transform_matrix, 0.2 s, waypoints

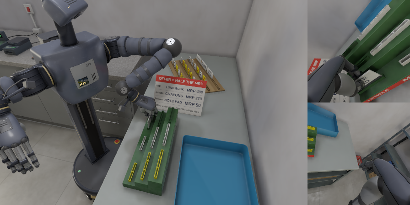R 369 -359 1155, 0 0 -100, 98 -17 0, 96, tips 15 -12 123, 21 106 124, 4 106 125, -13 107 122, -28 104 102. L 395 158 937, 0 21 -98, -86 -49 -11, 0, tips 15 -39 124, 24 -52 126, 6 -53 125, -10 -43 55, -22 -42 51. Base. Camera 884 -344 1641, -51 55 -66, 74 67 -1
right matrix: 0.175 0.985 0.002 0.369 0.985 -0.175 -0.001 -0.359 -0.001 0.002 -1.000 1.155; gripper: 0.096; thumb: 0.015 -0.012 0.123; index: 0.021 0.106 0.124; middle: 0.004 0.106 0.125; ring: -0.013 0.107 0.122; little: -0.028 0.104 0.102
left matrix: 0.503 -0.864 0.004 0.395 -0.845 -0.491 0.215 0.158 -0.183 -0.111 -0.977 0.937; gripper: 0.000; thumb: 0.015 -0.039 0.124; index: 0.024 -0.052 0.126; middle: 0.006 -0.053 0.125; ring: -0.010 -0.043 0.055; little: -0.022 -0.042 0.051
base: 0.000 0.000 0.000

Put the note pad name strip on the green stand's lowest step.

right matrix: 0.169 0.986 0.002 0.369 0.986 -0.169 0.001 -0.359 0.002 0.001 -1.000 1.155
left matrix: 0.503 -0.864 0.003 0.395 -0.844 -0.491 0.215 0.157 -0.184 -0.111 -0.977 0.928; thumb: 0.017 -0.052 0.119; index: 0.022 -0.045 0.123; middle: 0.006 -0.047 0.122; ring: -0.010 -0.044 0.055
